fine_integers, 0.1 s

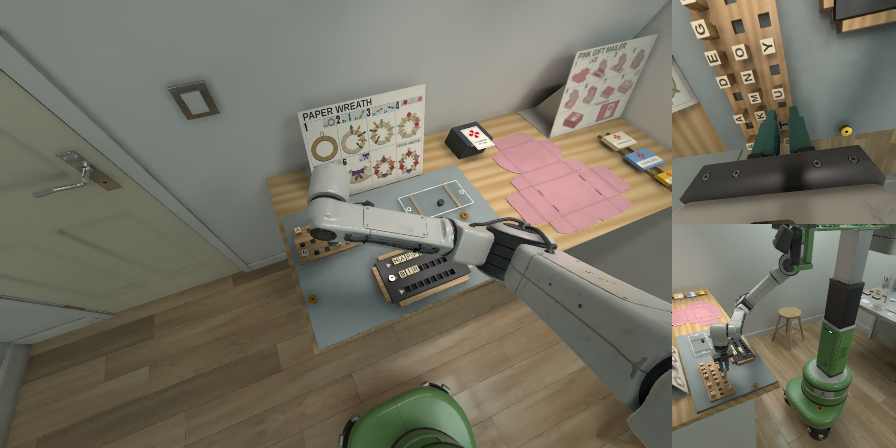R 759 91 108, 1 -1 -100, -100 0 -1, 17. Base. Head -20 61. Camera 504 173 670, 46 -17 -87, -34 -94 0
75937,9136,10809,-22223,22193,-164,1710,0,0,0,-3507,10633

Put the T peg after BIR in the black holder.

73383,5288,12673,-22239,22235,-111,1012,2,6,2,-3482,10632
